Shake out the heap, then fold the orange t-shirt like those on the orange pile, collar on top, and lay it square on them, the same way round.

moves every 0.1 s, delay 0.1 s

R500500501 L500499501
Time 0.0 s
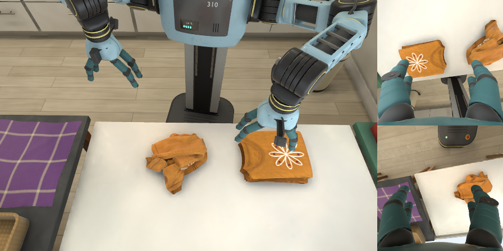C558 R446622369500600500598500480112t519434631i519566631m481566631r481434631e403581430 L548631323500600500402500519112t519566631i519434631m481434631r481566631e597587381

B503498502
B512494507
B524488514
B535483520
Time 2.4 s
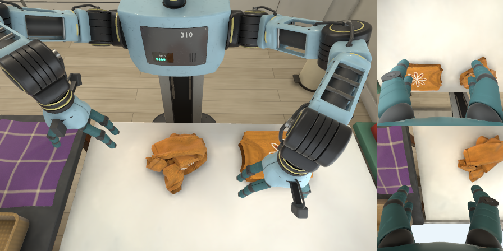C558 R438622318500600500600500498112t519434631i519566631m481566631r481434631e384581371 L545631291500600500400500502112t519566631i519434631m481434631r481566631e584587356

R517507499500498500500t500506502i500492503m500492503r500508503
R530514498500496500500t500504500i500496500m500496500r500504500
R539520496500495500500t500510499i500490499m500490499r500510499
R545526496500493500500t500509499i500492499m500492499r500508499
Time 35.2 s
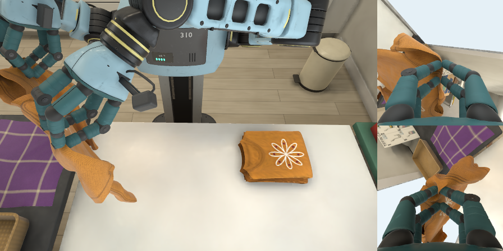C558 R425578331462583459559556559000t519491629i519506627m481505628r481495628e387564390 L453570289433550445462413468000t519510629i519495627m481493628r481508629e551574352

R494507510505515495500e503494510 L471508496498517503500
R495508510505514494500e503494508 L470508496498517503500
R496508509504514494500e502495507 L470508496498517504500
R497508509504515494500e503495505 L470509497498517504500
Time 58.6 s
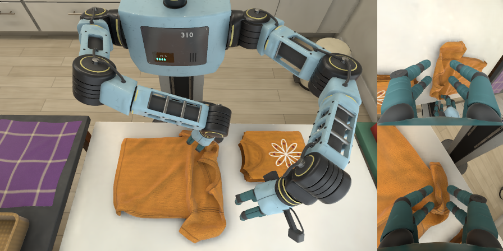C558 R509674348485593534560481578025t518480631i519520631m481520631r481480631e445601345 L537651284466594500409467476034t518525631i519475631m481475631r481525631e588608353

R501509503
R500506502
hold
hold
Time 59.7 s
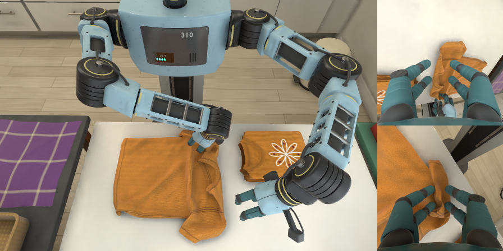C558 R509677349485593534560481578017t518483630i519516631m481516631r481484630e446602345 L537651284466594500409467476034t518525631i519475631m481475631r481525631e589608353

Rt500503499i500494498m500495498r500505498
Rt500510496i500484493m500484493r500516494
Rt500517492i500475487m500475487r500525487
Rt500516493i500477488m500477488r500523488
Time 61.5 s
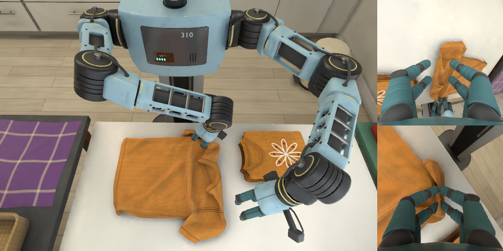C558 R514673350490597524565488575000t518490629i519506628m481507628r481492628e446597346 L537651284466594500409467476034t518525631i519475631m481475631r481525631e588608353

R515496505489509496500
R516499505491510495500
R516501505492511495500
R516503505493511495500
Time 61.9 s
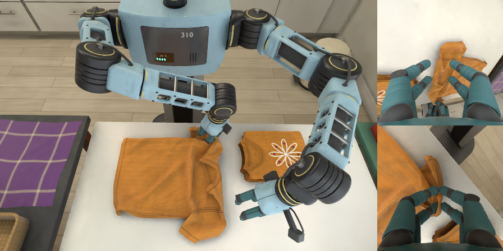C558 R519672351497599513573493568000t518490629i519506628m481507628r481492628e449593348 L537651284466594500409467476034t518525631i519475631m481475631r481525631e588608353

R515504504494510495500
R512505503495508495500
R509504503497506496500
hold
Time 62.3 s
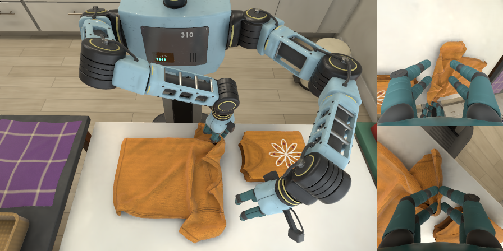C558 R524674351503600507579494561000t518490629i519506628m481507628r481492628e451592349 L537651284466594500409467476034t518525631i519475631m481475631r481525631e588608353

hold
hold
R499500501
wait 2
L496499502501498500500t500499500i500501500m500501500r500499500
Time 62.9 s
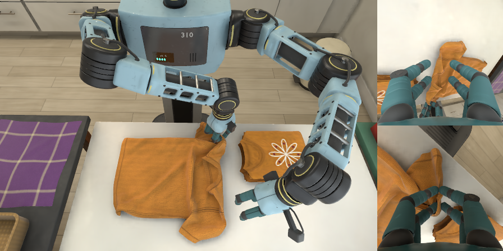C558 R525674352504600507580493560000t518490629i519506628m481507628r481492628e451592349 L537651284466594500409467476034t518525631i519475631m481475631r481525631e588608353

L493499504502495499500
L487500506503490499500t500496499i500506498m500506498r500493498
L484501508504486499500t500497500i500503500m500503500r500497500
L481502509505483499500t500495499i500507498m500507498r500493498
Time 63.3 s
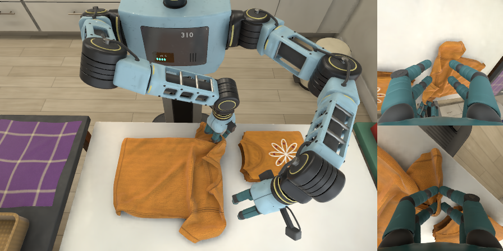C558 R525674352504600507580493560000t518490629i519506628m481507628r481492628e451592349 L534651286466594500411468467028t518522631i519478630m481478630r481521630e588608353

L479504509506482499500t500497501i500502501m500502501r500498501
L479506509506481499500t500496499i500506499m500506499r500494499
L479507509506481498500t500498500i500501501m500501501r500499501
L480508509506481498500t500496499i500505499m500505499r500495499
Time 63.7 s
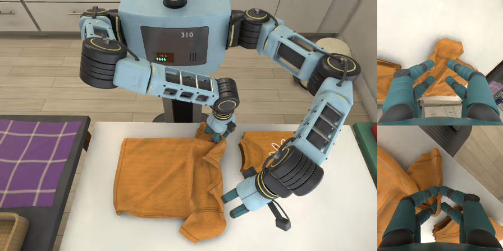C558 R525674352504600507580493560000t518490629i519506628m481507628r481492628e451592349 L527653288468595499421473446019t518518630i519483630m481483630r481517630e587607352

L480509509507481499500t500498501i500501501m500501501r500499501
L481510509507481499500t500497499i500505498m500505498r500494498
L481511509506480499500t500498501i500501501m500501501r500499501
L482512509506480498500t500497499i500505499m500505499r500495499
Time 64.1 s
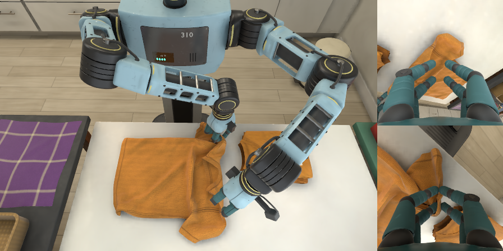C558 R525674352504600507580493560000t518490629i519506628m481507628r481492628e451592349 L521656291470595500435479427013t518515630i519486630m481486630r481514630e585608351

L482513509506481499500t500498501i500501501m500501501r500500501e493498496
L483513508506481499500t500496499i500505498m500506498r500494498e492499495
L484514508506481499500t500498501i500501501m500501501r500499501
L484515508506481499500t500497499i500505499m500504499r500495499
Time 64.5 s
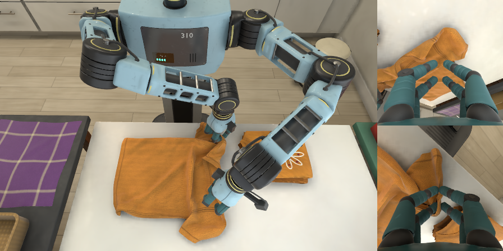C558 R525674352504600507580493560000t518490629i519506628m481507628r481492628e451592349 L515661293471596500453486413007t518512630i519489630m481489630r481510630e583608349

L484516508506481499500t500499501i500500502m500500502r500501502
L484517507506480499500t500497499i500503499m500503499r500497499
L484519507506480499500t500501501i500498501m500498501r500502501
L485522507506480499500t500500501i500499500m500500501r500501500
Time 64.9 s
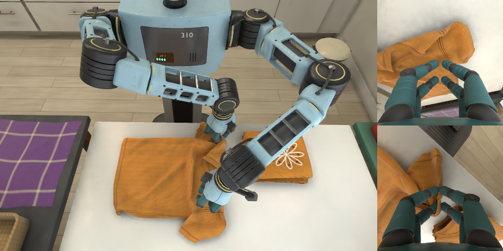C558 R525674352504600507580493560000t518490629i519506628m481507628r481492628e451592349 L510667296473596500475493404003t518510630i519491630m481491630r481509630e580609348

L487525507505481499500t500501501m500499501r500501501
L490527507504484499500t500496498i500505498m500505498r500495498
L494527506503487499500t500499500i500500501m500501500r500500501
L498524504i500500501
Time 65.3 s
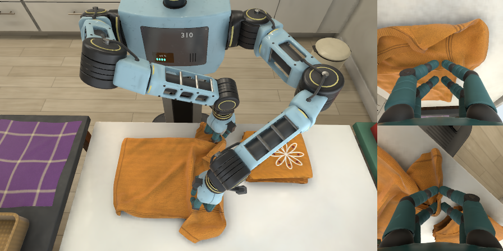C558 R525674352504600507580493560000t518490629i519506628m481507628r481492628e451592349 L506676298474597500494499400001t518509630i519492630m481492630r481508630e578612347

L501520503m500498501r500502501
L501512502500499500500
hold
hold
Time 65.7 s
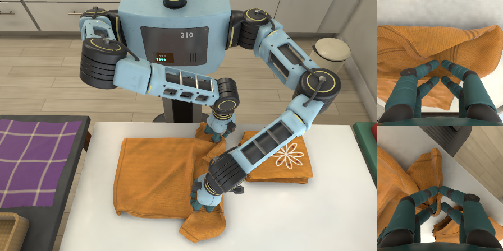C558 R525674352504600507580493560000t518490629i519506628m481507628r481492628e451592349 L507682298474597501498500400004t518510631i519490631m481490631r481510631e578614347

hold
R500499501499501500500 L502499501
R501500501 L505499501
R503500501 L509499501
R504501501499501501500 L513499501
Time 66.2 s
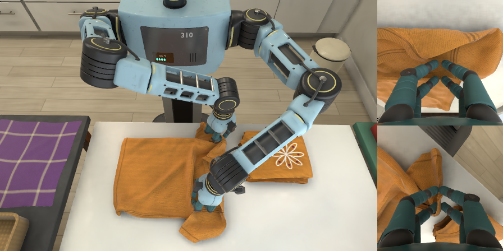C558 R526674352504600506580494559000t518490629i519506628m481507628r481492628e452592350 L508682298474597500498500400004t518510631i519490631m481490631r481510631e580614347

R505501501 L516499501
R505502501499501501500 L518499501
R505502501499502500500r500527483 L518499501
R505502501498502500500 L519499501
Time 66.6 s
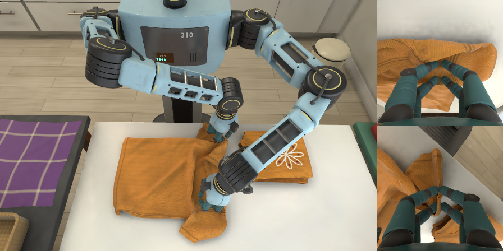C558 R527675352502600505581495558000t518490629i519506628m481507628r481492628e455592350 L514682298474596500498500400004t518510631i519490631m481490631r481510631e584614350

R505502501 L519499502
R504502501498501501500 L519499502
R504503501499501501500 L519500502
R504503501499501501500 L519500501
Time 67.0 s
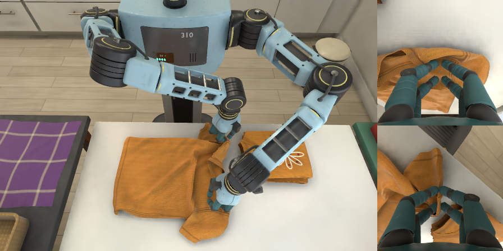C558 R529676352502600503582497557000t518490629i519506628m481507628r481492628e457593351 L521682298474596500498500400004t518510631i519490631m481490631r481510631e588614352

R504504501499502500500 L519500501
R503504501498502500500 L518500501
R503505501 L519500502
R503505501499501501500e505508500 L518500502
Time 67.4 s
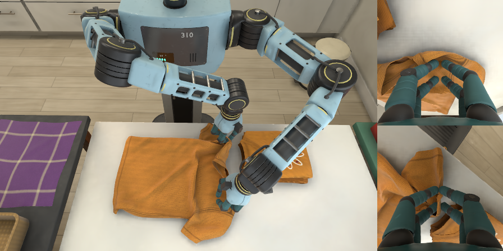C558 R531678352501600502583498555000t518490629i519506628m481507628r481492628e459593352 L528682298474596500498500400004t518510631i519490631m481490631r481510631e591615355

R503505501499501501500e505511499 L518500502
R503505501e503512498 L516500501
R502504501499501500500 L513500501
R501503501499501500500 L509500501
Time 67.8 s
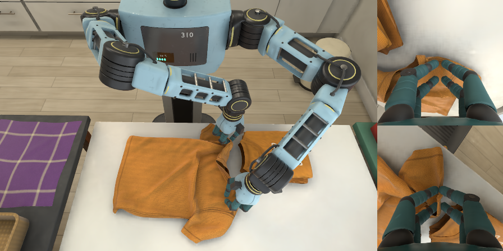C558 R532680351500600501584499555000t518490629i519506628m481507628r481492628e460597352 L534682299474596500498500400004t518510631i519490631m481490631r481510631e594615358

L505500502
hold
L500499501
hold
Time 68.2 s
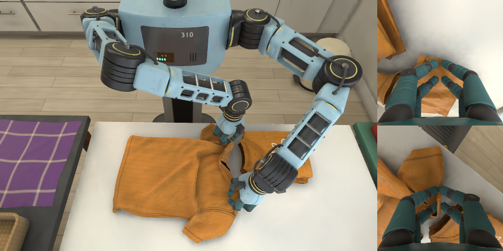C558 R532680351500600500584500554000t518490629i519506628m481507628r481492628e461597352 L535682299474597500498500400004t518510631i519490631m481490631r481510631e595615358

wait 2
R500501501t500513494i500481490m500480489r500521489
R501503502t500511495i500484491m500483491r500518491e501510498
R502503502t500507497i500490495m500489494r500512494e501511498
R502503502t500498501i500502501m500501500r500500499e501511498
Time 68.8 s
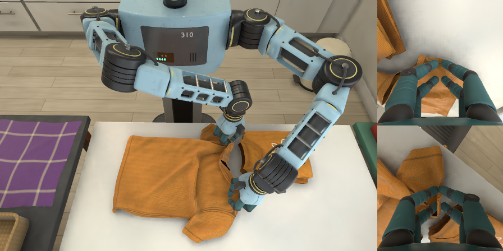C558 R533681352500600500584500554000t518490629i519506628m481508628r481492629e461599351 L535682299474597500498500400004t518510631i519490631m481490631r481510631e595615358

Rt500493502i500511503m500509502r500491502e502507499
Rt501491503i500513504m500511503r500490503
Rt501493502i500512503m500511503r500490503
Ri500506501m500505501r500495501
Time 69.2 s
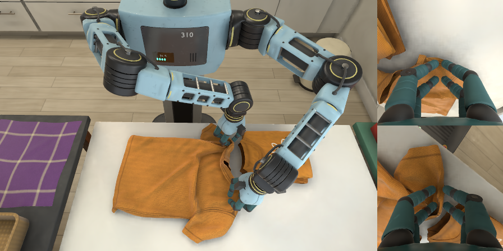C558 R533681352500600500584500554018t519482631i519516631m481516631r481484631e461600351 L535682299474597500498500400004t518510631i519490631m481490631r481510631e595615358

Ri500502500
hold
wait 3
R499491502 L501492501
R499482502t500499500i500502500m500502500r500499500 L502485500
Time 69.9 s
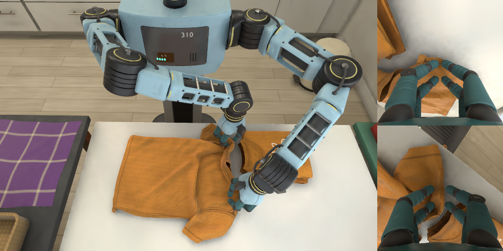C558 R533681352500600500584500554020t519482631i519518631m481518631r481482631e461600351 L535682299474597500498500400004t518510631i519490631m481490631r481510631e595615358

R498469503 L504474499
R497461503t500498500i500502500m500502500r500498500e496490500 L505468499e502487502
R493458501500502500500e489482500 L504466500
R487460499500503500500t500498500i500502500m500502500r500498500 L501468501
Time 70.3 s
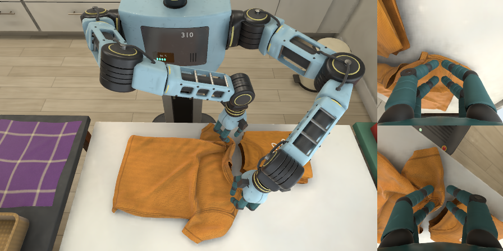C558 R533671352500600500584500554024t519480632i519520631m481520631r481480631e458595351 L537674298474597500498500400004t518510631i519490631m481490631r481510631e596611359

R476463496500505500500 L499472502500500499500
R465466493500506500500t500498500i500502500m500502500r500498500 L497475503
R454469490500507501500 L496478504
R446472488500507501500m500502500r500498500 L494480505501500499500
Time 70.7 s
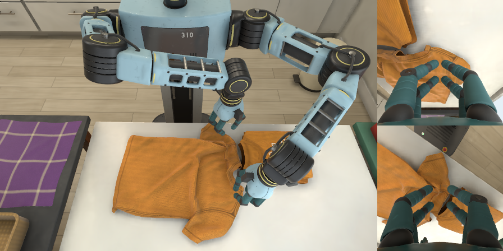C558 R525658351501600500587499549027t519478632i519522631m481522631r481479631e447587350 L537664299474597500498499400004t518510631i519490631m481490631r481510631e596607360

R442478487500507501500i500501500m500501500 L494483506
R440483487501507501500t500499500m500501500 L494485506500500499500
R442490488501507501500 L494488506500500499500
R445496490501508501500 L494490507500500499500
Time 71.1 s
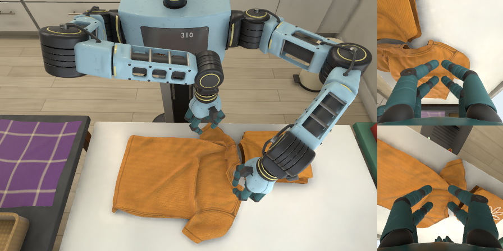C558 R506651346501600500591499542029t519477632i519523631m481523631r481477631e427583350 L535659300475597500498500400004t518510631i519490631m481490631r481510631e596605360

R447499491500509501500 L494491508500500499500
R447501491500510501500i500501500 L494492509500500499500
R447501491500510501500 L494492510500500499500
R447502492500510501500 L493493510500500499500
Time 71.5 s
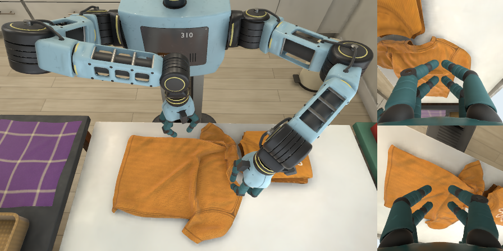C558 R488650343501600500595499532030t519477632i519523631m481523631r481477631e410583353 L534656302476597500498500400004t518510631i519490631m481490631r481510631e597604360

R446503492500510501500 L492493511500500499500
R445505492500510501500m500501500r500499500 L492494512500500499500
R444506492501510501500 L491495513500500499500
R444507493501510501500 L491496514500500499500
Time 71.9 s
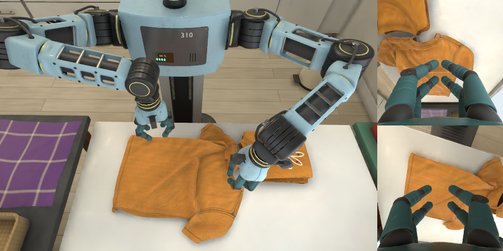C558 R470651340501600500598500521031t519477632i519524631m481523631r481477631e394585360 L531654306478597500498500400004t518510631i519490631m481490631r481510631e597603361

R447508494500509501500 L492497514
R450509494500508501500 L493497513500500499500
R459508496500507501500 L494498511
R469507497500505501500 L495499509
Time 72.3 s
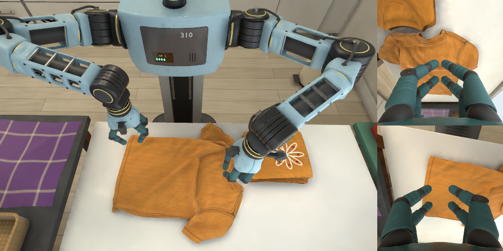C558 R452654337501600500599499510031t519477632i519524631m481524631r481476631e381591369 L528653310479598500498499400004t518510631i519490631m481490631r481510631e597603361

R481505498
R491502499500502501500
hold
R500500501
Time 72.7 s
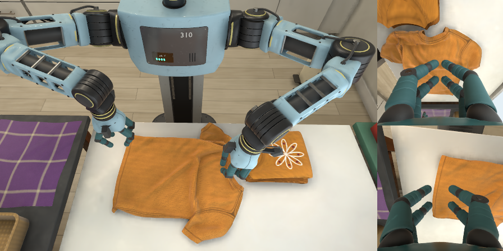C558 R446656336500600500600500507031t519477632i519524631m481524631r481476631e378592371 L527653312479598500498500400004t518510631i519490631m481490631r481510631e597603361

R500500501500500500500
hold
hold
hold
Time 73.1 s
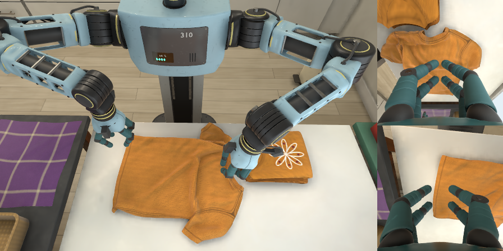C558 R446656336500600500600500506031t519477632i519524631m481524631r481476631e378592371 L528653312479598500498500400004t518510631i519490631m481490631r481510631e597603361

hold
R501499501
hold
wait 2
R499504499500501499500
